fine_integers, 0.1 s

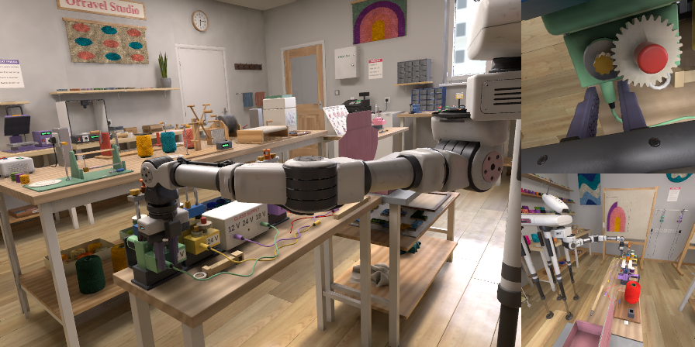R 864 236 78, 6 -1 -100, -25 -97 0, 24. Camera 288 826 445, 45 -87 -21, -89 -45 -7
86389,23642,7791,31105,-4031,1006,2350

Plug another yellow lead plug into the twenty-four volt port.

85760,22591,9392,30872,-5378,1002,2350
